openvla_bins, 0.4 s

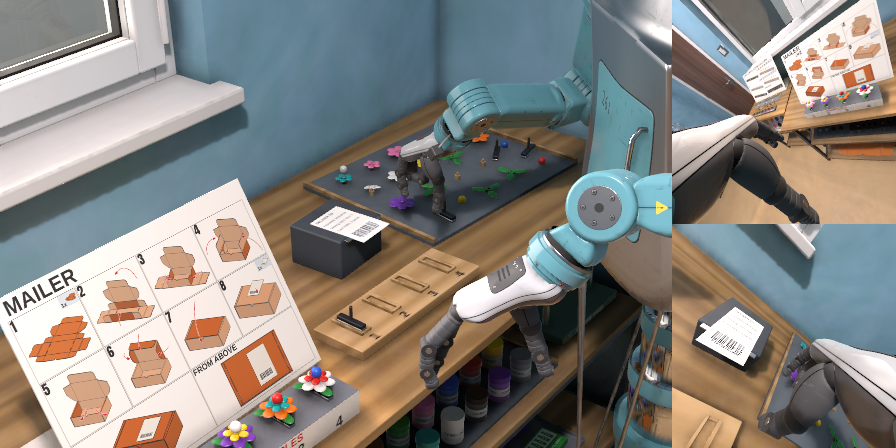R 144 -45 1840, 3 87 48, -64 -35 68, 42, tips 15 7 124, 15 86 125, 6 44 74. L 157 149 1108, 4 87 48, 100 -4 -1, 96, tips 15 12 123, 21 -106 124, 4 -106 125. Base. Camera 971, -4 -87 -49

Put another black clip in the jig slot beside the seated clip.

159 115 193 128 134 130 114 128 128 128 128 128 128 128 128 128 128 128 128 128 128 128 255 128 128 128 128 128 128 128 128 128 128 128 128
